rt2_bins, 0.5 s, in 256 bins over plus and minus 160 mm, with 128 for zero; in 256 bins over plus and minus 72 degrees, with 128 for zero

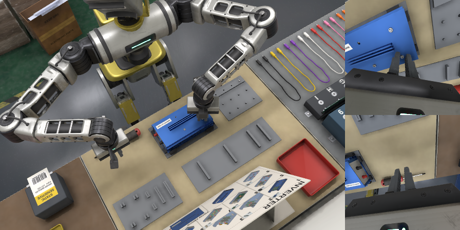R 368 -250 120, 0 0 -100, 5 -100 0, 11. L 375 92 72, 0 -1 -100, 52 86 -1, 14. Base. Camera 835 -209 1155, -43 17 -89, 48 87 -7

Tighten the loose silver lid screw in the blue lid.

0 128 128 128 128 128 128 230 128 128 128 128 128 234 222 128 128 128
